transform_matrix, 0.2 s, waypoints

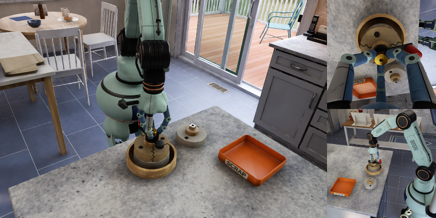R 442 -202 131, -1 0 -100, -69 72 1, 25, tips 0 -20 146, 17 9 146, -20 9 147. Base. Camera 960 -570 617, -66 52 -53, 60 80 5
matrix: -0.719 -0.695 -0.010 0.442 -0.695 0.719 0.004 -0.202 0.005 0.010 -1.000 0.131; gripper: 0.025; thumb: 0.000 -0.020 0.146; index: 0.017 0.009 0.146; middle: -0.020 0.009 0.147
base: 0.000 0.000 0.000

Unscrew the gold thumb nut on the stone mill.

matrix: -0.657 -0.754 -0.007 0.442 -0.754 0.657 0.001 -0.202 0.003 0.006 -1.000 0.131; gripper: 0.010; thumb: 0.000 -0.014 0.144; index: 0.011 0.003 0.143; middle: -0.014 0.009 0.145
